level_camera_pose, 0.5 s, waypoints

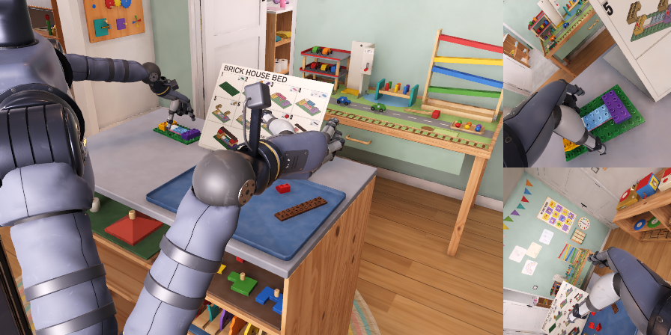R 77 247 623, 0 -3 100, 98 19 1, 96, tips 15 -12 123, 21 106 124, 4 106 125, -13 107 122, -28 104 102. L -248 590 1446, 2 100 -5, -66 -3 -75, 71, tips 15 12 123, 15 -105 124, 6 -44 74, -10 -40 66, -22 -39 60. Base. Camera 1421, 1 47 88, 100 -2 0
R519562406500497600598519501096t500500500i500500500m500500500r500500500l500500500 L438648612502600495434497425071t500500500i500500500m500500500r500500500l500500500 B500500500

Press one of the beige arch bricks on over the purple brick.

L441641600494600504418498442045t500479501i500516501
